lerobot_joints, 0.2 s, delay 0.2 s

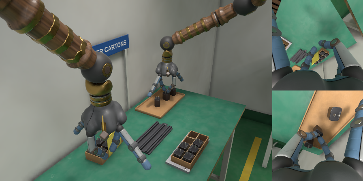R joints 31 63 -109 61 73 -62 34, 746 -215 73, 0 0 -100, 100 7 0, 8, tips 0 -14 179, 143 0 160, 0 14 179, -145 0 158. L joints 70 96 -147 130 51 -44 1, 370 399 199, 0 -2 -100, -30 95 -2, 16, tips 0 18 179, 146 0 158, 0 -17 179, -146 0 157. Torso joints 601. Camera -131 642 682, 73 -52 -45, -60 -80 -4
{"right_j1.pos": 30.9, "right_j2.pos": 63.0, "right_j3.pos": -108.8, "right_j4.pos": 60.7, "right_j5.pos": 73.0, "right_j6.pos": -61.7, "right_j7.pos": 34.5, "right_grip.pos": 4, "right_thumb_x.pos": 0.0, "right_thumb_y.pos": -13.9, "right_thumb_z.pos": 178.8, "right_index_x.pos": 143.2, "right_index_y.pos": 0.0, "right_index_z.pos": 160.2, "right_middle_x.pos": -0.5, "right_middle_y.pos": 13.9, "right_middle_z.pos": 179.0, "right_ring_x.pos": -145.4, "right_ring_y.pos": 0.0, "right_ring_z.pos": 157.6, "left_j1.pos": 70.0, "left_j2.pos": 96.5, "left_j3.pos": -146.6, "left_j4.pos": 129.9, "left_j5.pos": 50.8, "left_j6.pos": -43.8, "left_j7.pos": 0.6, "left_grip.pos": 8, "left_thumb_x.pos": 0.0, "left_thumb_y.pos": 18.1, "left_thumb_z.pos": 178.7, "left_index_x.pos": 145.9, "left_index_y.pos": 0.0, "left_index_z.pos": 157.6, "left_middle_x.pos": -0.1, "left_middle_y.pos": -17.4, "left_middle_z.pos": 179.1, "left_ring_x.pos": -145.8, "left_ring_y.pos": 0.0, "left_ring_z.pos": 157.4, "t1.pos": 600.9}

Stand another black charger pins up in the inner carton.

{"right_j1.pos": 30.7, "right_j2.pos": 62.7, "right_j3.pos": -108.8, "right_j4.pos": 60.3, "right_j5.pos": 72.7, "right_j6.pos": -61.3, "right_j7.pos": 34.4, "right_grip.pos": 0, "right_thumb_x.pos": 0.0, "right_thumb_y.pos": -6.3, "right_thumb_z.pos": 178.9, "right_index_x.pos": 146.5, "right_index_y.pos": 0.0, "right_index_z.pos": 157.0, "right_middle_x.pos": -0.5, "right_middle_y.pos": 5.4, "right_middle_z.pos": 179.3, "right_ring_x.pos": -145.1, "right_ring_y.pos": 0.0, "right_ring_z.pos": 157.5, "left_j1.pos": 70.0, "left_j2.pos": 96.5, "left_j3.pos": -146.6, "left_j4.pos": 129.9, "left_j5.pos": 50.8, "left_j6.pos": -43.9, "left_j7.pos": 0.6, "left_grip.pos": 8, "left_thumb_x.pos": 0.0, "left_thumb_y.pos": 18.6, "left_thumb_z.pos": 178.4, "left_index_x.pos": 145.3, "left_index_y.pos": 0.0, "left_index_z.pos": 157.7, "left_middle_x.pos": -0.1, "left_middle_y.pos": -18.0, "left_middle_z.pos": 178.3, "left_ring_x.pos": -145.2, "left_ring_y.pos": 0.0, "left_ring_z.pos": 158.1, "t1.pos": 601.0}
